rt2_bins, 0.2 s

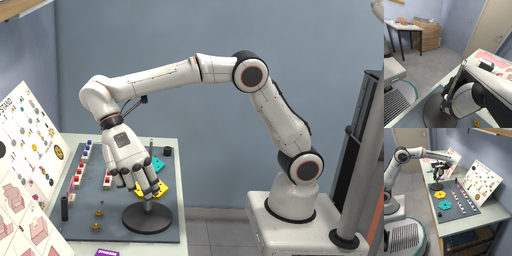R 534 140 108, -33 -9 -94, -32 95 2, 12, tips 22 49 177, 34 81 178, 9 84 178, -14 58 83, -30 58 75. Base. Camera 543 1111 721, -11 -91 -40, -99 8 9

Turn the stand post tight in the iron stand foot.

0 128 128 128 127 127 77 255 128 130 127 127 127 127 128 127 127 128 128 127 128 128 127 128 128 128
